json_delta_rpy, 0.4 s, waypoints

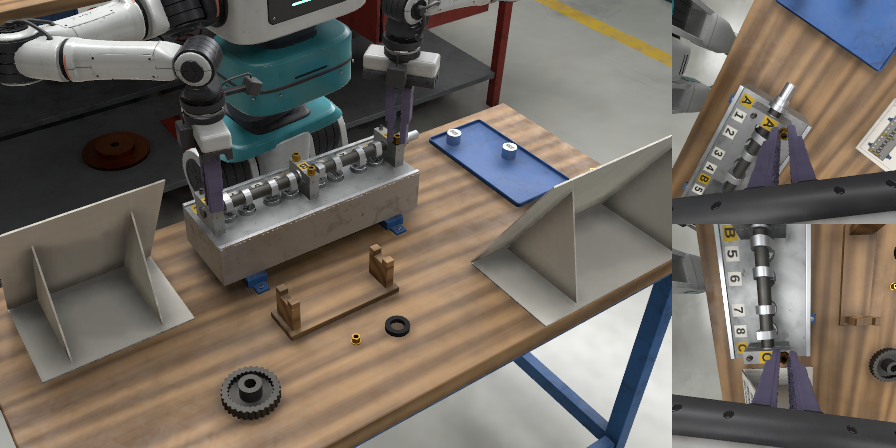R 339 -362 167, 0 0 -100, 96 -29 0, 12. L 380 16 167, 0 0 -100, 83 55 0, 12. Base. Camera 1321 -900 995, -61 49 -62, 63 78 0

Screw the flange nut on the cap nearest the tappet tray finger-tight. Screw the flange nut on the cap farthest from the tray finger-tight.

{"right": {"position": {"x": 0.4, "y": -0.4, "z": 0.0}, "rotation": {"roll": 0.2, "pitch": -0.1, "yaw": -52.1}, "grip": 0.00}, "left": {"position": {"x": 0.1, "y": 0.1, "z": 0.0}, "rotation": {"roll": 0.0, "pitch": 0.0, "yaw": -52.2}, "grip": 0.00}, "base": {"forward": -0.1, "left": 0.0, "turn_left": 0.0}}
